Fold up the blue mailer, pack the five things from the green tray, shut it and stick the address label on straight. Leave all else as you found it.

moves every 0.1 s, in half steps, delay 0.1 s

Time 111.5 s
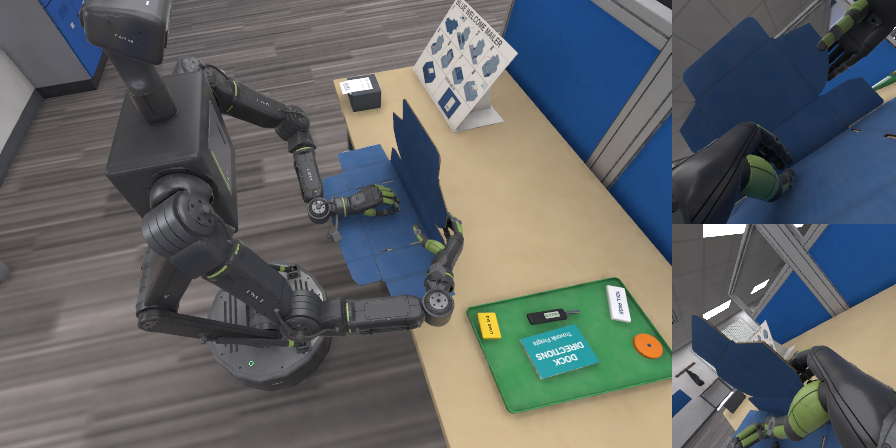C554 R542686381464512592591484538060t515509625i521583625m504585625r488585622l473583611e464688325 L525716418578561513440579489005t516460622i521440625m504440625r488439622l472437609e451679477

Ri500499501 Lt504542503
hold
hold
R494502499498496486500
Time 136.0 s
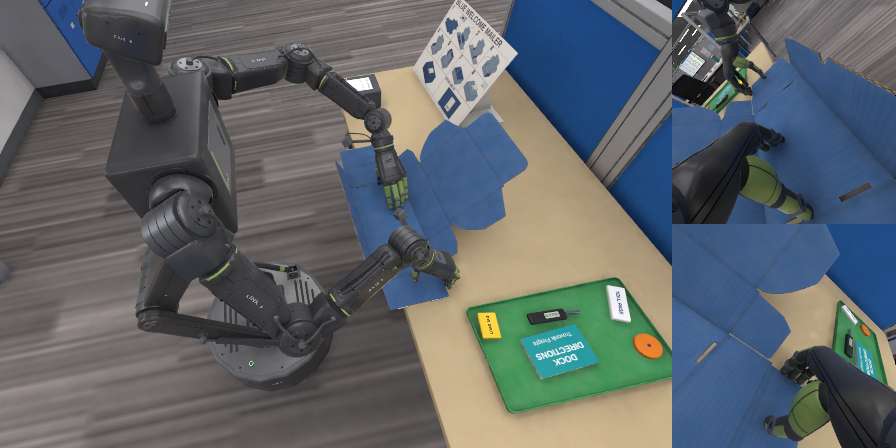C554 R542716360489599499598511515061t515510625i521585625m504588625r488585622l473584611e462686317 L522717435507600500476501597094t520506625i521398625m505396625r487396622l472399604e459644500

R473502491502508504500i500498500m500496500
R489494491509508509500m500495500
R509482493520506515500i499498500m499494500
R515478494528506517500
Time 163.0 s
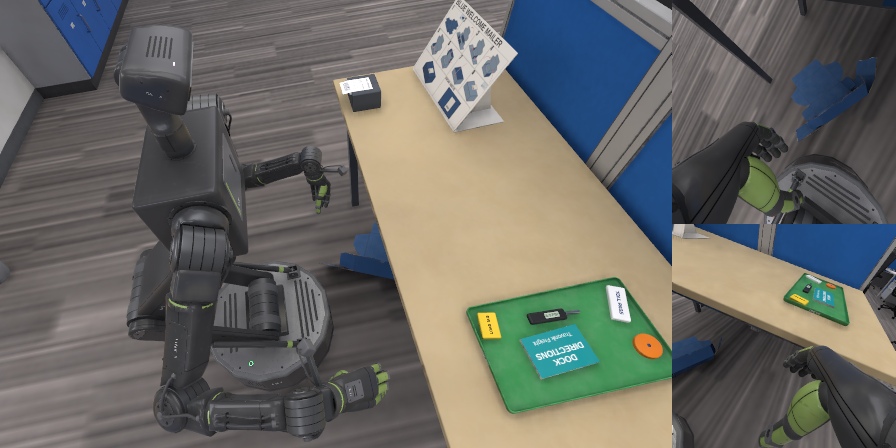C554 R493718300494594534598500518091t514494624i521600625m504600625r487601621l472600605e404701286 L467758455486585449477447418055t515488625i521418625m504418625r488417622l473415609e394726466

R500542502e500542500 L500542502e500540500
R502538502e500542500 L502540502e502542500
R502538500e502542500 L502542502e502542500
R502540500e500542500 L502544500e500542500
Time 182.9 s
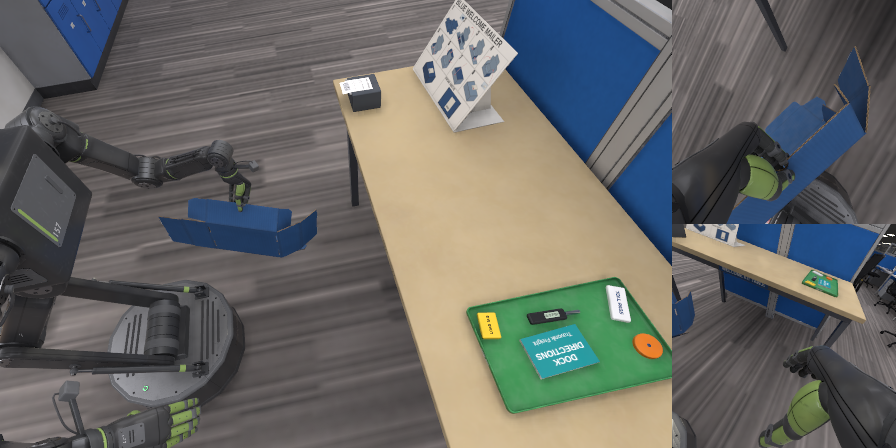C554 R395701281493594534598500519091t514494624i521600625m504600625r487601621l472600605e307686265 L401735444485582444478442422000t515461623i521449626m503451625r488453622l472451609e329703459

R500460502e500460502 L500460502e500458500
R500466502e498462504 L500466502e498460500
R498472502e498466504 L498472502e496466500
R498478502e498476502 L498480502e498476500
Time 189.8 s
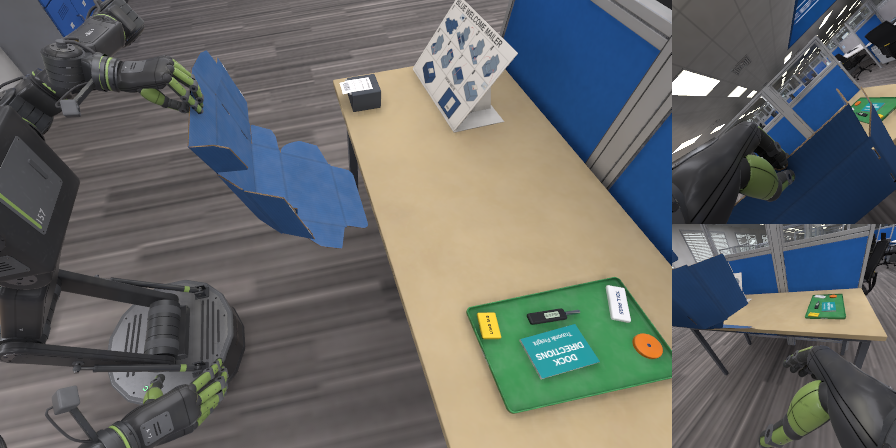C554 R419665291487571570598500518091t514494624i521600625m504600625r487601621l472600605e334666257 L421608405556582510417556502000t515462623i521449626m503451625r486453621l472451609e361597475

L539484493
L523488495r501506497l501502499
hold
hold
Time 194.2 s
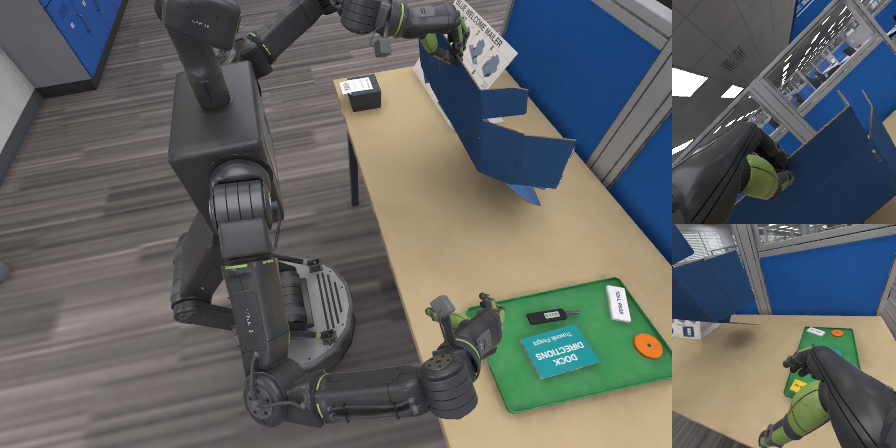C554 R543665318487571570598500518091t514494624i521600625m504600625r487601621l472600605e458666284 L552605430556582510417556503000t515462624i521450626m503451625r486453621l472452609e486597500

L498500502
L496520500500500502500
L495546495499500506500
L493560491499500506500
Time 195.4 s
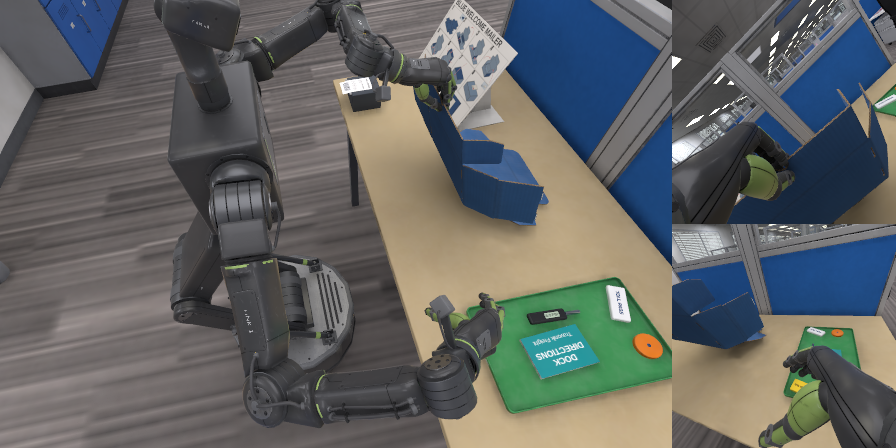C554 R543665318487571570598500518091t514494624i521600625m504600625r487601621l472600605e459666284 L549636427542591508409542501000t514462624i521450626m503451625r486453621l472452609e491611500

L490552501497500512500
L490552501499500512500
L490552499498500514500e504520498
L488548499498500514500e504518497
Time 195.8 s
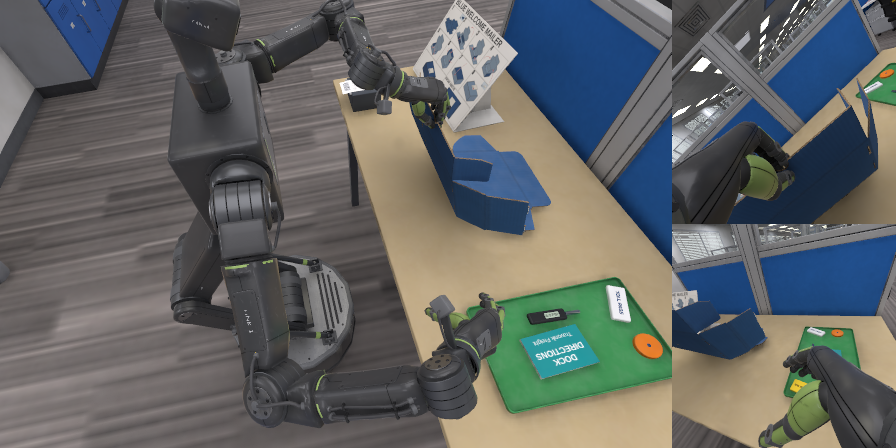C554 R543665318487571570598500518091t514494624i521600625m504600625r487601621l472600605e459666284 L547648427532594506405532500000t514462624i521450626m503451625r486453621l472452609e491617500

L484546498496500514500e502520500
L480544500496500516500t500465482m501506497r502506497l499500499
L478540499498500518500l501500500
L476536497498500518500
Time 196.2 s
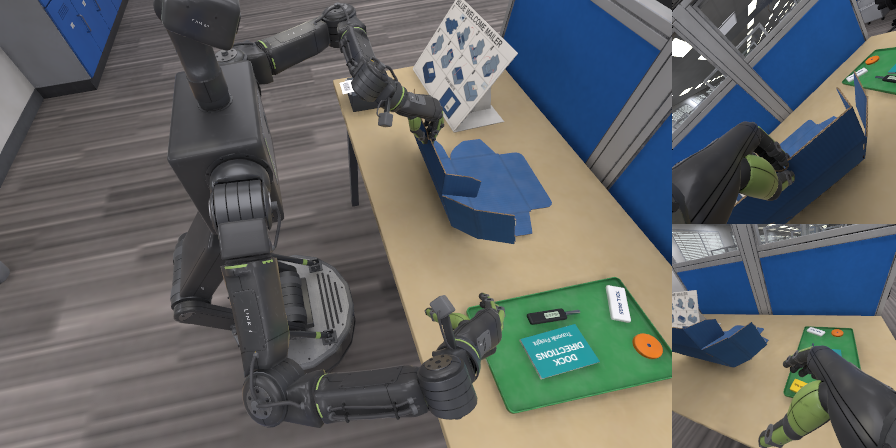C554 R543665318487571570598500518091t514494624i521600625m504600625r487601621l472600605e458666284 L544659426521598504402521500000t514462624i521450625m503451625r487453621l472452609e492621500

L474538497496500520500
L474536499496500520500
L474536499498500518500
L472536497498500514500
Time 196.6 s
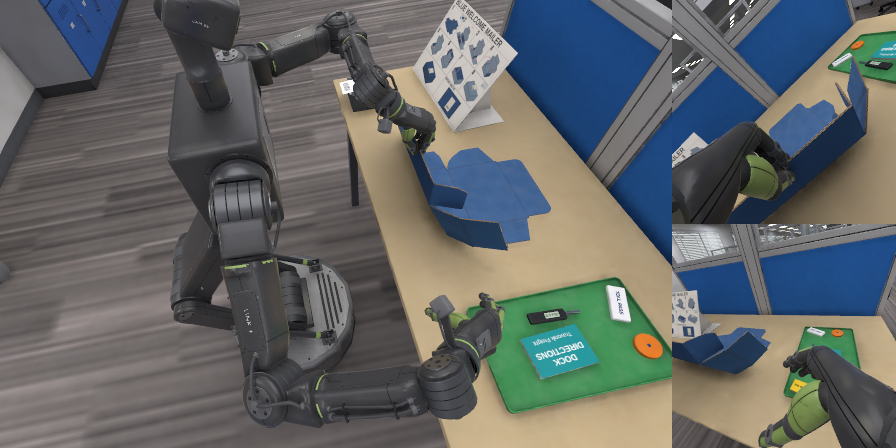C554 R543665318487571570598500518091t514494624i521600625m504600625r487601621l472600605e458666284 L538667425507600501400507499000t514462624i521450625m503451625r486453622l473452609e492625500

L468536496499500512500
L466534496499500510500e500512500
L466534496499500508500
L468534496499500508500
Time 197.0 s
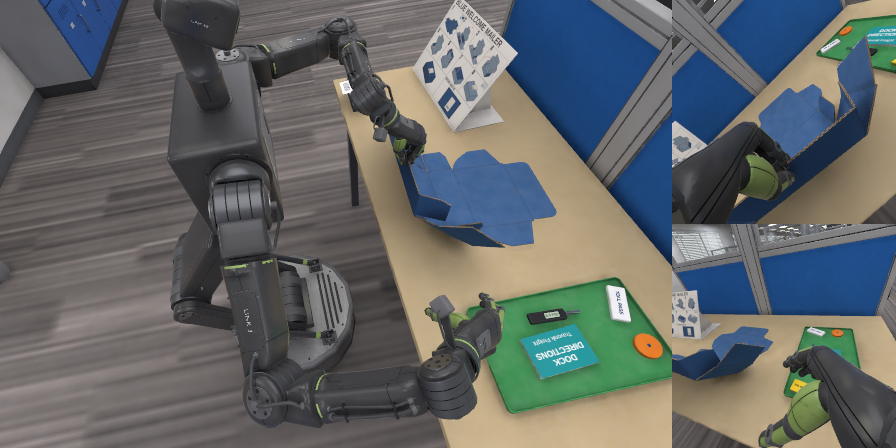C554 R543665318487571570598500518091t514494624i521600625m504600625r487601621l472600605e459666284 L531675424498600500400498499000t514463624i521451625m503451625r486453622l473452609e492629500

L470536496499500508500
L472536497499500506500
L474538497499500506500t501463481i497525486
L476540497499502506500
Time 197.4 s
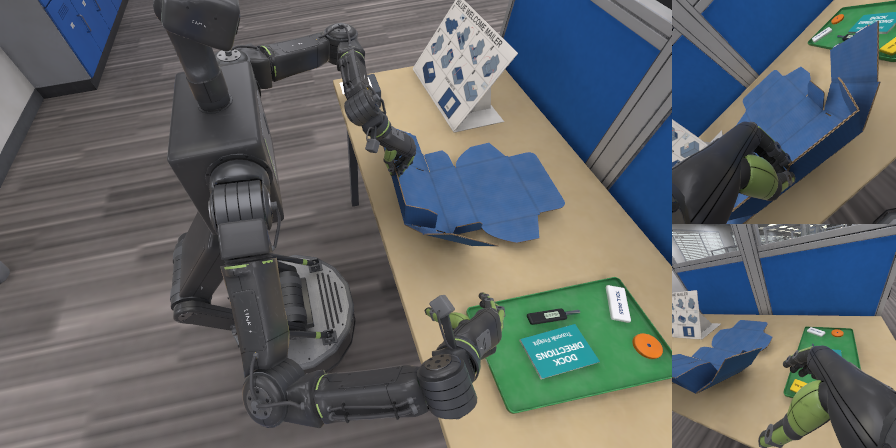C554 R543665318487571570598500518091t514494624i521600625m504600625r487601621l472600605e459666284 L525683423493600499400493499000t514463624i521451625m504451625r487454621l473452609e491634500

L480540498499502506500
L482540498499500506500
L486540498e498518498
L488536499498500504500
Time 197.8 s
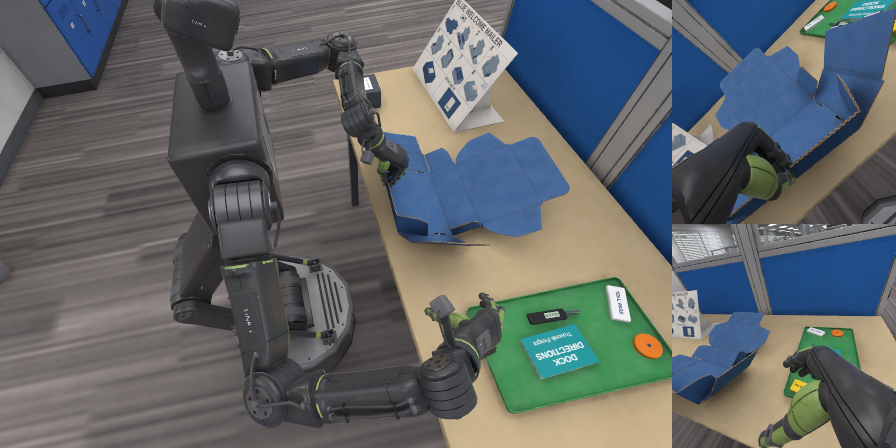C554 R543665318487571570598500518091t514494624i521600625m504600625r487601621l472600605e459666284 L521693422489599498401489499000t514464624i521451625m504452625r487454621l473452609e490639499

L490534499
L492532501500500504500t502462480m501505497r502504497
L494528501
L496520502
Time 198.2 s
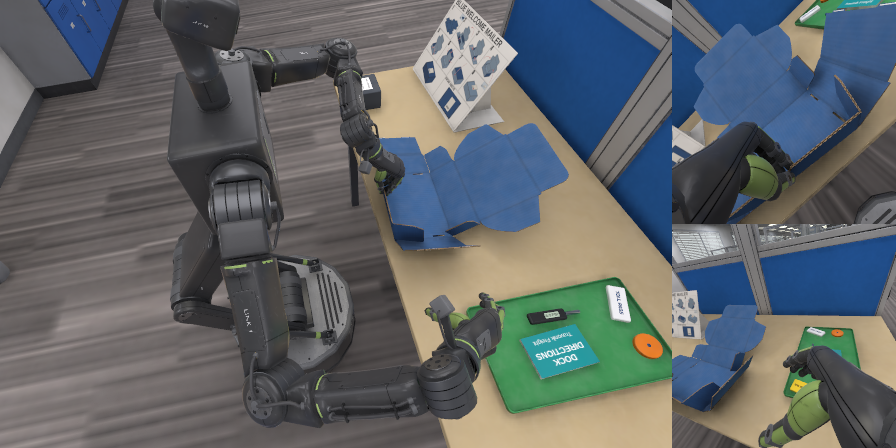C554 R543665318487571570598500518091t514494624i521600625m504600625r487601621l472600605e459666284 L520700422487599497401487499000t514464624i521451625m504452625r487454621l473452609e489643499

L498506502500500502500
Lm501504498r501503498
hold
R500498504
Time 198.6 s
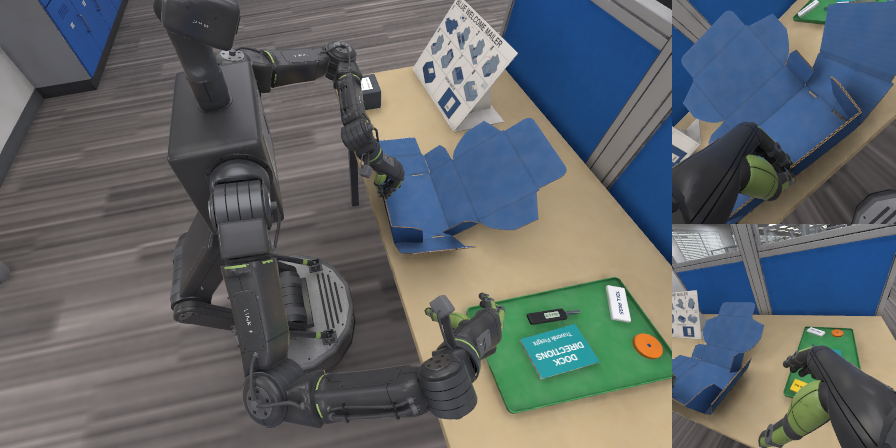C554 R543665318487571570598500518091t514494624i521600625m504600625r487601621l472600605e459666284 L520702422487599497401487499000t514464624i521451625m505451625r488454620l473452609e489644499

R519512524506496503500 L498500502m500503499r500503498
R546530552512492503500 L498502502
R563540566515490506500 L498506502
R566540570515490506500
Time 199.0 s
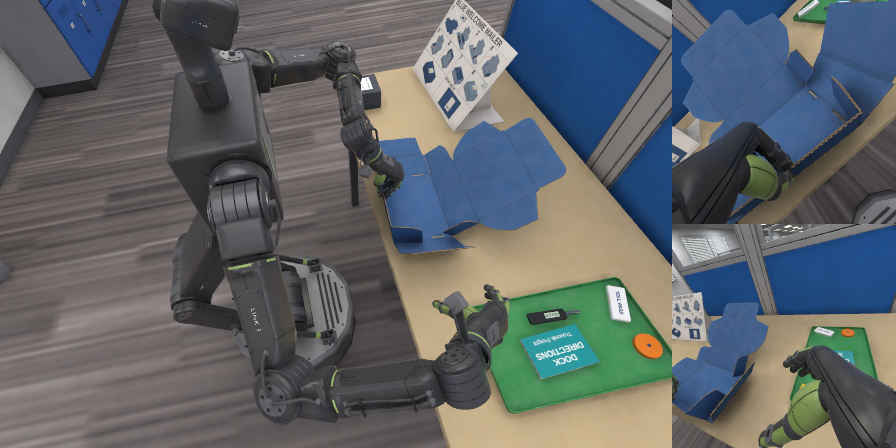C554 R552671327481565574597502524091t514494624i521600625m504600625r487601621l472600605e467667287 L519703422487599497401487499000t514464624i521451625m505451625r487454620l473452609e489644499

R566540570516490504500 L498504500t503462479m500504498r501502499
R564540570516492504500 L498504500
R562540570515492506500 L498504502
R562542570515490506500 L496504502
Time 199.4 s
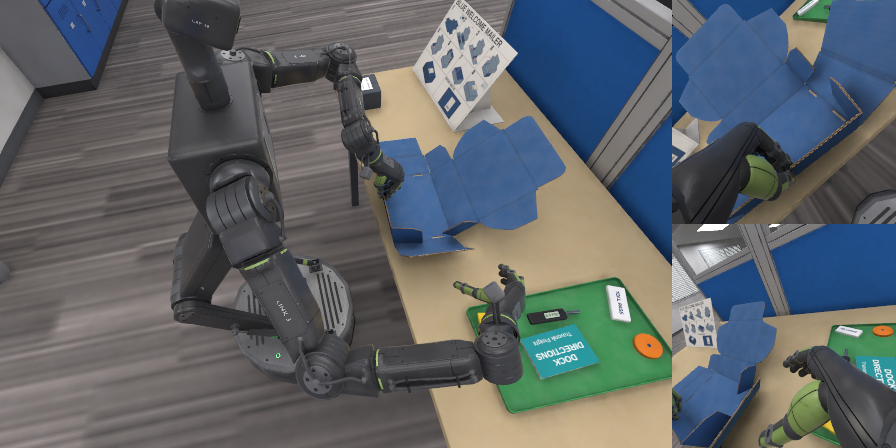C554 R566680342472554579595503531091t514494624i521600625m504600625r487601621l472600605e483671298 L520704422487599497401487499000t514463624i521451625m504451625r488453620l473452609e489645499

R555548565516492504500
R541556557516496500500
R529564546516498498500
R520570539516500498500
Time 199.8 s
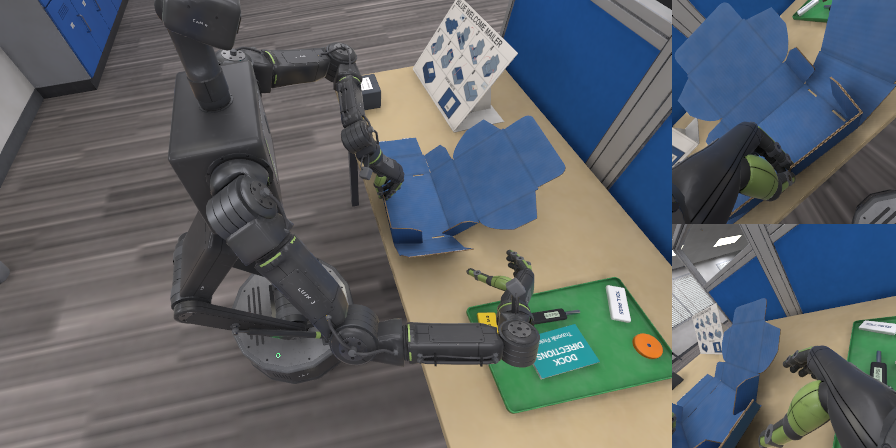C554 R576693355467543584593500536091t514494624i521600625m504600625r487601621l472600605e495674313 L520704422487599497401487499000t514463624i521451625m504451625r488453620l473452609e489645499

R511564542514502500500
R504552547510502501500
R500538552504502502500
R495526556500502504500 Lt504462479r500501499
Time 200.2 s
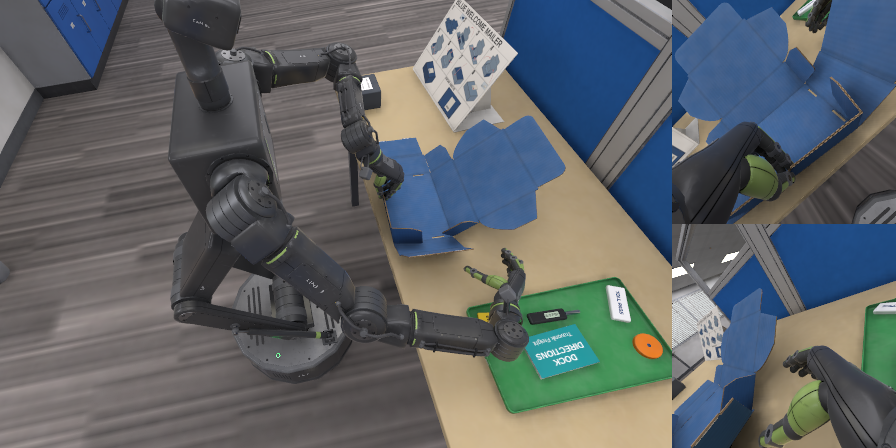C554 R578705365467535588593498536091t514494624i521600625m504600625r487601621l472600605e498677323 L520704422487599497401487499000t514463624i521451625m504451625r488453620l473452609e489645499

R495512540
R496504516
R498498504
hold
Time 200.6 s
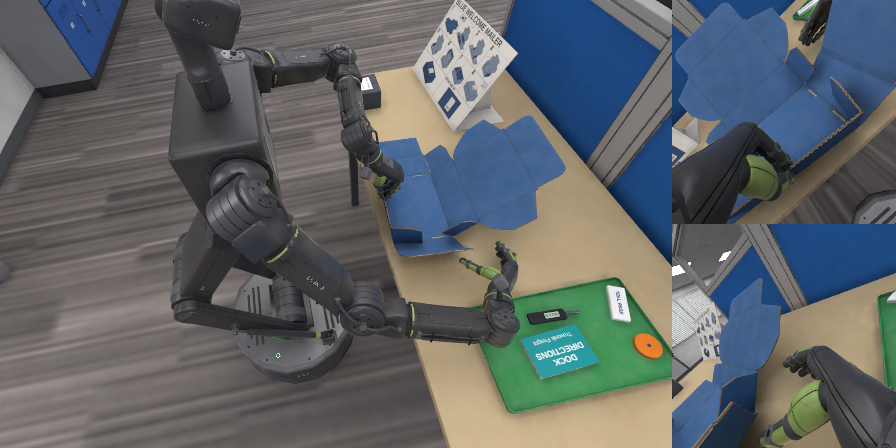C554 R577707370467535588594500535091t514494624i521600625m504600625r487601621l472600605e497679325 L520704422487599497401487499000t514463624i521451625m504451625r488453620l473452609e489645499

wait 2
L498504500t504462479m500505497r500501500
R498496504 L498506500
R495496524500496502500 L498508502
R493496543500494504500 L498510502
R492496551500492504500 L498510502500502504500
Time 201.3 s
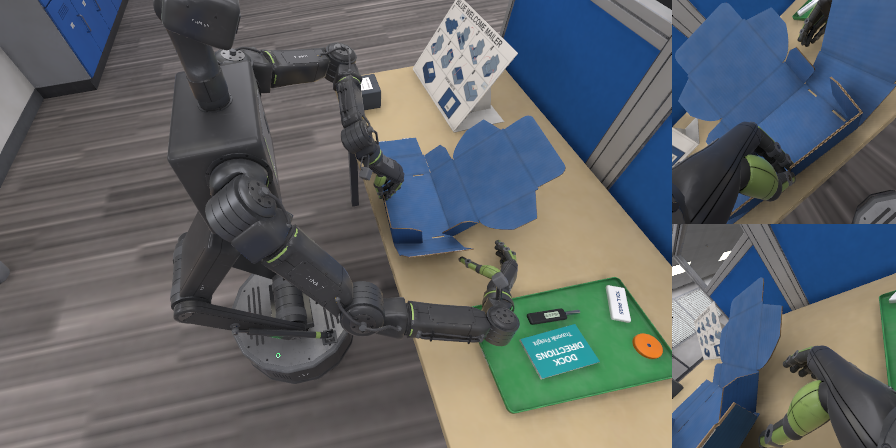C554 R577707373465535587593501537091t514494624i521600625m504600625r487601621l472600605e498679327 L520704422487599497401487499000t514464624i521451625m504451624r487453620l473452609e489645499

R492498549498490504500 L500510502499502508500
R493496545497488506500 L502510502501500508500
R489494541497488506500t501500500 L502510502501500508500
R483494538498490502500 L500510502501500508500
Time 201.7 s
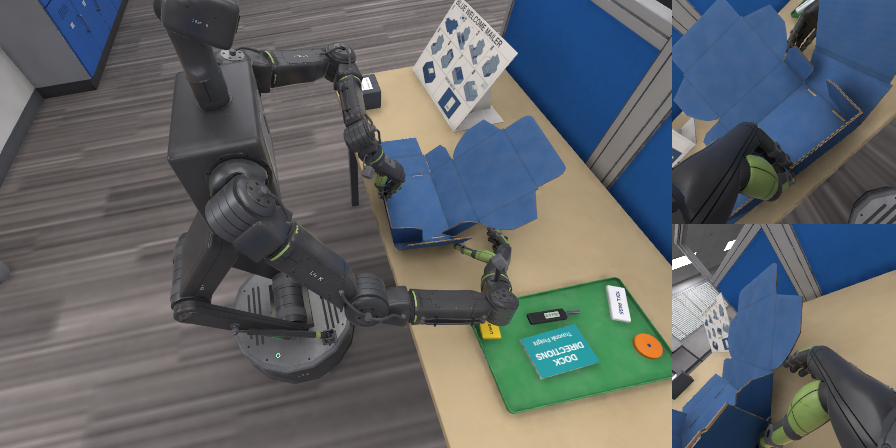C554 R575706383457535584590505544092t514493624i521600625m504600625r487601621l472600605e501678331 L520704422484599497401484499000t514464624i521452625m504452624r487453620l473452609e489645499

R478494536496492500500 L500510502499500508500
R468492530497492496500t501500500
R459492525495494493500
R448490516493496491500 Lt505461479i497524487m501503499r500499501
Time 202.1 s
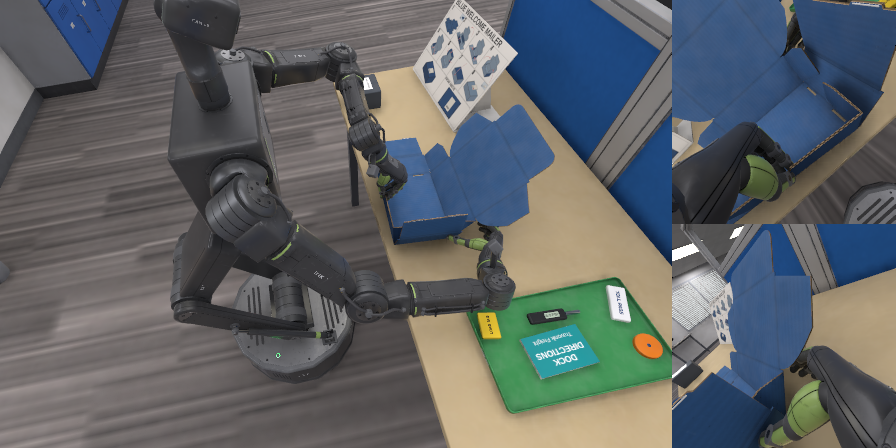C554 R570705390453538580587505550092t514493624i521600625m504600625r487601621l472600605e496682331 L521704422480598496402480499000t514464624i521452625m504452624r487453620l473452609e489645499

R439488507493500491500e444528461 L496510502502502502500
R441488503496506498500e441526459
R451490504501512506500t502500500 Lt505460478i497524486r501504498
R471494505501510506500i500498501
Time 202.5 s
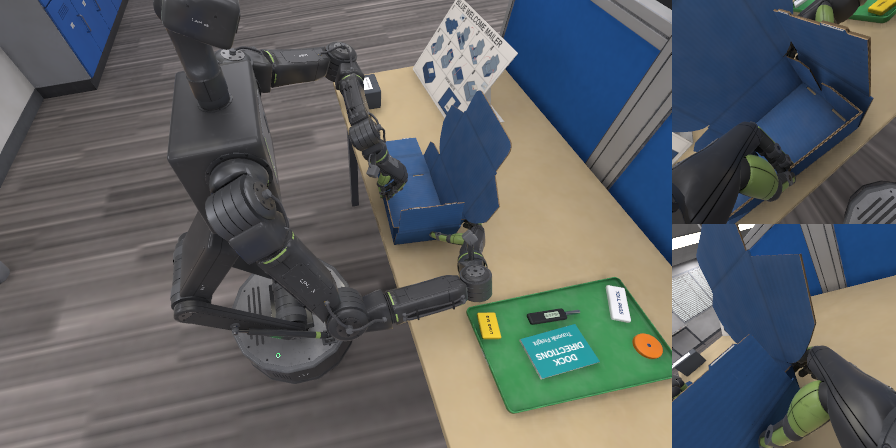C554 R558704391456543579588504547093t514493624i521602625m504600625r487601621l472600605e484688323 L521704422480598497402480499000t514464624i521452625m505452625r487452621l473452609e489645499

R490496503
Ri500497501
Rm499500500
R498496504500500502500t502500501
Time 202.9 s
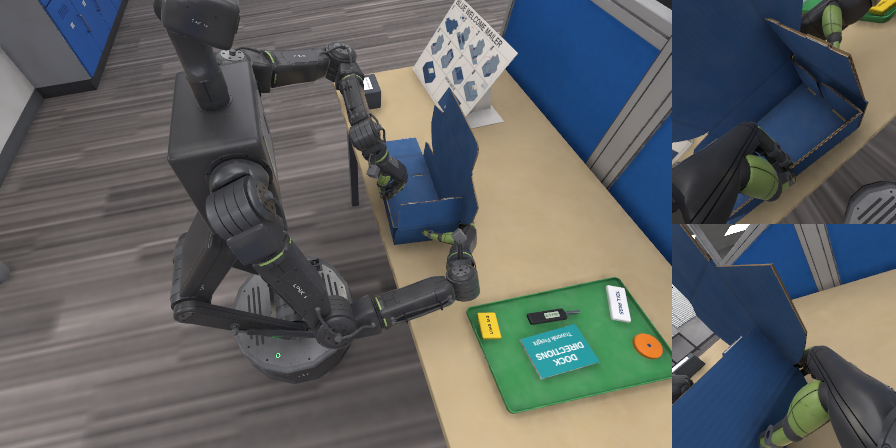C554 R556703391458542580589506544092t515493624i521601625m504601625r487601621l472600605e482689322 L521704422480598497402480499000t515464624i521452625m505452624r488454620l473452609e489645499

R502494502500498514500
R508490503499494528500
R512488503496494534500
R514488502496494534500i501498500
